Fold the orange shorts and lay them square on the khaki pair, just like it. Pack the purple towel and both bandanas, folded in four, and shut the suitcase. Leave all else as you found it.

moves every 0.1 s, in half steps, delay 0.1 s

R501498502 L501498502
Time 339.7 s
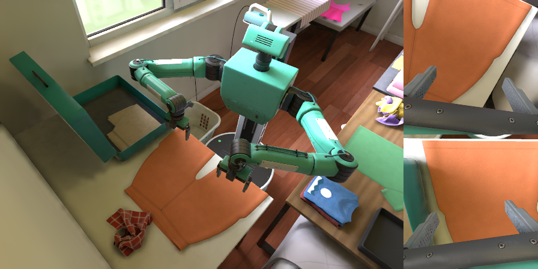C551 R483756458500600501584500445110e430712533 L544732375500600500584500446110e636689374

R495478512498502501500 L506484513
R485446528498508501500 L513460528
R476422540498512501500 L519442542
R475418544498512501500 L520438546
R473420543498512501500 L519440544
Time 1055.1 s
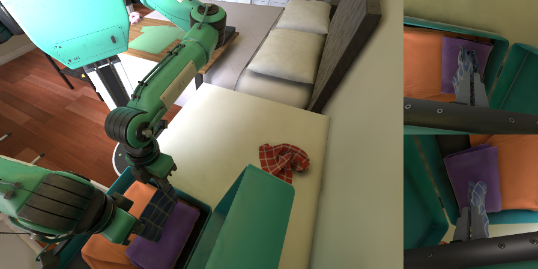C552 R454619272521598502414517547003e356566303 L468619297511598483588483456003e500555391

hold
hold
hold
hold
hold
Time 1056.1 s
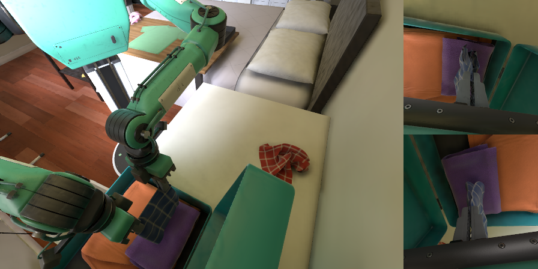C552 R453623273523597501414519547003e352569303 L467622298513597481588480456003e500557392

R471514515497500493500 L473514518497498493500
R472514516498500495500 L473514518497500493500
R469518518497502493500 L471516519497500493500
R465516520495502489500 L468516521496498491500
R461518521495502489500 L462516523493498490500
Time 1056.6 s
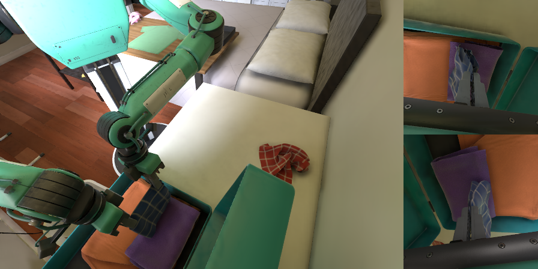C552 R445628276530595498416527547003e339572303 L459627302519596478586473458003e498559391

R461516521493502490500 L462518523493498490500
R460520524493502490500 L461522526495498489500
R460524524493502490500 L461524526495498489500e479510487
R458528523495500489500 L458526525495500489500e476508484
R461526521496500491500 L462524523493500490500
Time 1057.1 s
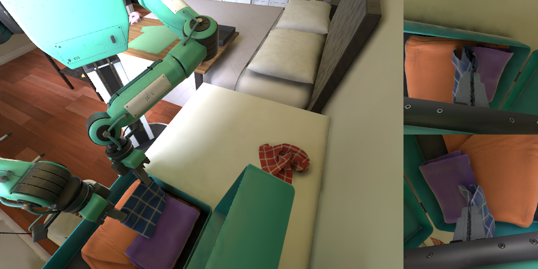C552 R435634282539592493420537547003e323577305 L449633307529592474584463461003e494562389

R474514516498500495500 L477514517
hold
R501498502
L503500503
hold
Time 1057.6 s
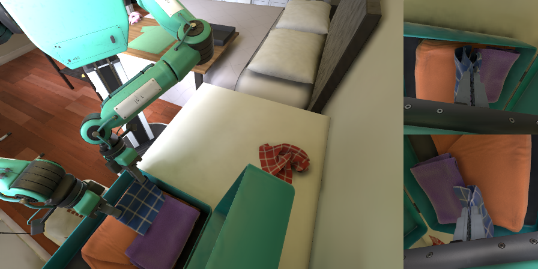C552 R430637285543590491422542546003e315579306 L444637310533590471582458462003e491563387

hold
hold
hold
hold
R484512509496502495500 L484512514498498496500
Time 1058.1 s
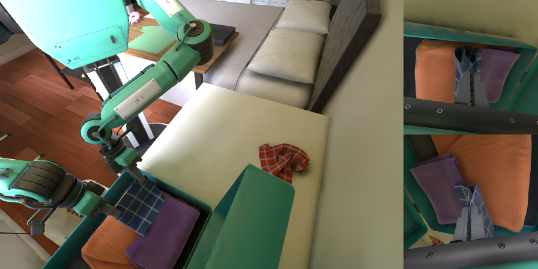C552 R430637285543590491422542546003e315579307 L444637310533590471582458462003e491563387

R467528519494504492500 L467526523496498491500
R456536524493504490500 L456534528497498488500
R458534523493504490500 L457532526497498488500
R465532520494502492500 L466534522496498491500
R472532516495500493500 L473532518
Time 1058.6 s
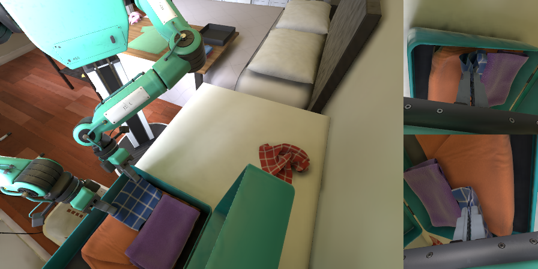C552 R421645289549586486426549546003e305582310 L435644314540586469579450464003e485568384

R476532515496500495500 L477532517498500496500
R478530514 L477528517498498496500
R484518509499502498500 L486518513498498496500
L494504507
hold
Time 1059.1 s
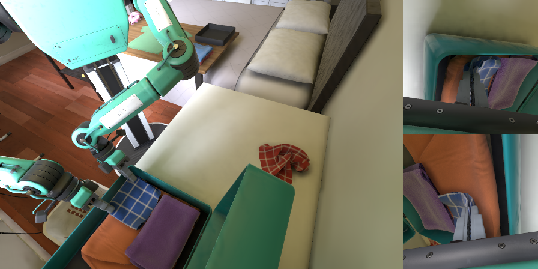C552 R416652292552584484428553546003e298584314 L430651317543584468578447466003e479573383

hold
R499498503498500501510 L500498504500500500510
R497496503498500501520 L498498505500500500520
R495496504 L496496506
R497496503500498500512 L495496504500502500512e499494498
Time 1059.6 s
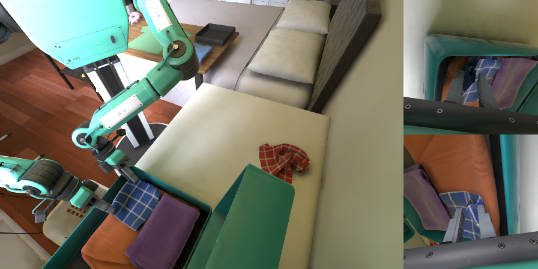C552 R416651292551584484428553545023e298584314 L430651318543584468578447466023e479573383

R498496505 L497496503e499494498
R498494505 L497494503e499496498
R491484508 L491484508e499494498
R483472512 L483472512e498488495
R478464514 L480464513
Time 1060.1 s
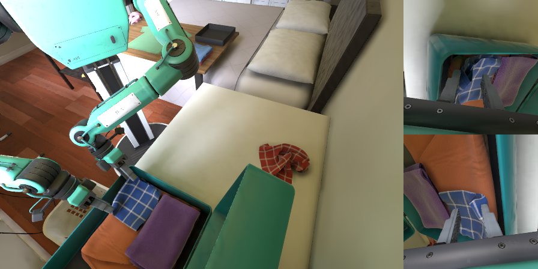C552 R414649292552584484428553545035e296583314 L428649318543584468578447465035e479572382

R481462512501500502505 L484462514501500502505
R499454498505498511500 L506454513506500513500
R518444486510498522503e548468466 L532444512512502523504
R530436478515496529500 L549438511515504529500
R531434480515496530503 L549436511515504529500
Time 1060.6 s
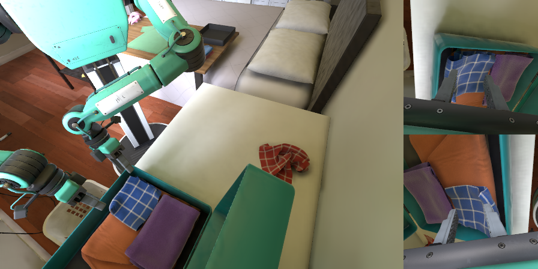C552 R413638292543590489422543546043e297577311 L429637321533590472582458462044e485567384

R524436481515496530500 L542436512515504529500
R522434480515496529503 L540434511515504529506e558472538
R521434478515496529500 L543436514515502529500
R522438481514496527500 L542438512514502527500
R518460490507498516500 L526462508509502516500
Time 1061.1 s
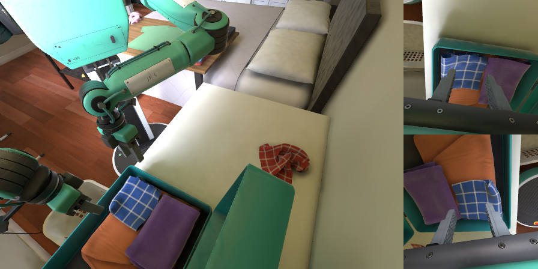C552 R420621285518598504413514547049e316569303 L440620324507598484588486456050e502560395

R507484497 L509486505
R496498502501500502500
R496498502500500500500 L496498502500500500500
hold
hold
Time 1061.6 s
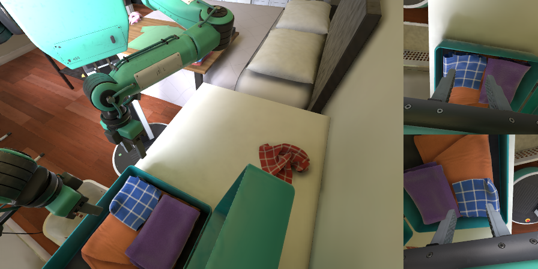C552 R421618284513599507412509547049e323566301 L442617324503599487589492454050e506559398

B500500507
R499498503 L502498504 B500500521
B500500536
B500500549
B500500561
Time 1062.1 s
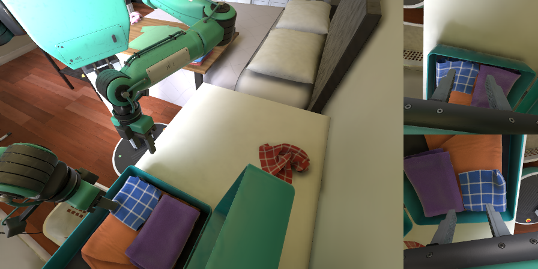C552 R430618287513599507410509542049e331566298 L449617328503599487591492459050e508559405

B500500569
B500500573
B500500574
B500500573
B500500567
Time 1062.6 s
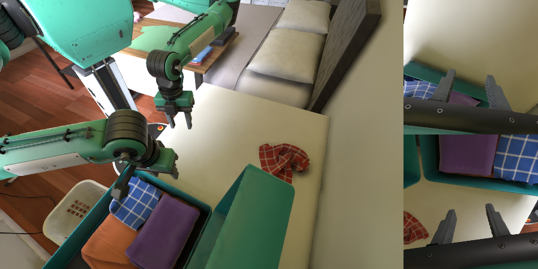C552 R471618308511599510402509516049e369566292 L478617353507599488599492485050e515559439

B500500558
B500500547
B500500533
B500500518
hold
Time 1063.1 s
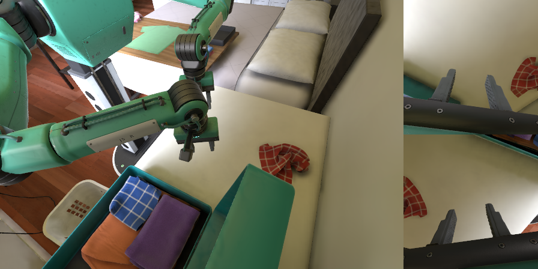C552 R494618327509599512400509499049e399566294 L493617373508599490600492503050e513559467

hold
hold
hold
hold
L530504500495490502509
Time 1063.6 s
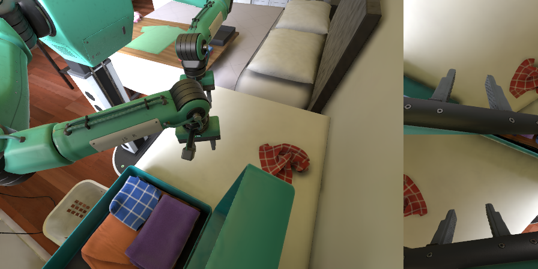C552 R494618327509599512400509498049e400566294 L493617373509599490600492503050e513559468

L559512496491480504518
L576516493490476507500
L575514491490476507509
L576514493489474505500
L571514493489474505500
